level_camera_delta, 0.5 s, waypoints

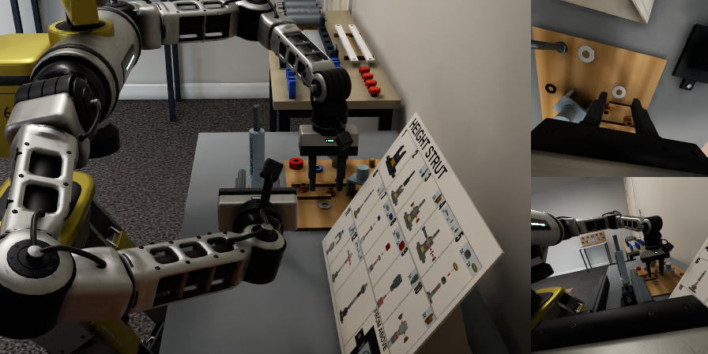R -14 464 886, -2 0 100, 100 0 2, 37. L 120 609 1136, -1 100 0, -100 -1 -1, 43. Base. Camera 669, 0 46 89, 100 0 0

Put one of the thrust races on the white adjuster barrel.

L501541501500500500492 B500500500
